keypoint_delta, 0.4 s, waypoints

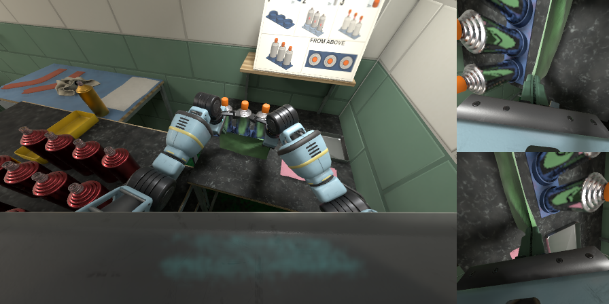R 166 496 461, 3 90 43, 29 -42 86, 2. L -21 497 524, 23 91 35, -29 41 -87, 2. Base. Camera 637, 0 78 63, 100 0 0

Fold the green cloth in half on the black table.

R498538494504498506506492513 L497538493501498504503492511 B500500500
